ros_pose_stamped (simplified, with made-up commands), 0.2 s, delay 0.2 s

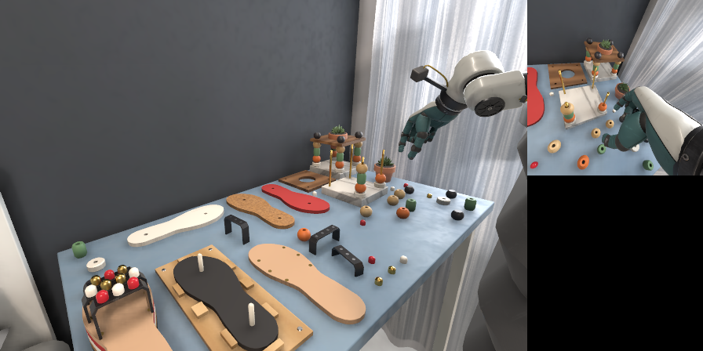R 386 -455 154, 23 20 -95, 64 -77 -1, 35, tips 15 12 124, 15 81 126, 6 44 74, -10 40 65, -22 39 60. Base. Camera 133 293 346, 69 -64 -33, -69 -72 -4
pose: {position: {x: 0.3860, y: -0.4553, z: 0.1540}, orientation: {x: -0.928, y: -0.337, z: -0.145, w: 0.057}}
gripper: {position: 0.0354}
thumb: {thumb_x: 0.0153, thumb_y: 0.0122, thumb_z: 0.1244}
index: {index_x: 0.0151, index_y: 0.0813, index_z: 0.1259}
middle: {middle_x: 0.0064, middle_y: 0.0439, middle_z: 0.0741}
ring: {ring_x: -0.0098, ring_y: 0.0402, ring_z: 0.0653}
little: {little_x: -0.0216, little_y: 0.0392, little_z: 0.0597}
base: {forward: 0.0000, left: 0.0000, turn_left: 0.000}

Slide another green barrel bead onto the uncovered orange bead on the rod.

pose: {position: {x: 0.3548, y: -0.4394, z: 0.0771}, orientation: {x: -0.929, y: -0.337, z: -0.145, w: 0.053}}
gripper: {position: 0.0353}
thumb: {thumb_x: 0.0153, thumb_y: 0.0123, thumb_z: 0.1244}
index: {index_x: 0.0152, index_y: 0.0821, index_z: 0.1257}
middle: {middle_x: 0.0064, middle_y: 0.0440, middle_z: 0.0735}
ring: {ring_x: -0.0099, ring_y: 0.0402, ring_z: 0.0658}
little: {little_x: -0.0211, little_y: 0.0393, little_z: 0.0593}
base: {forward: 0.0001, left: 0.0000, turn_left: 0.000}
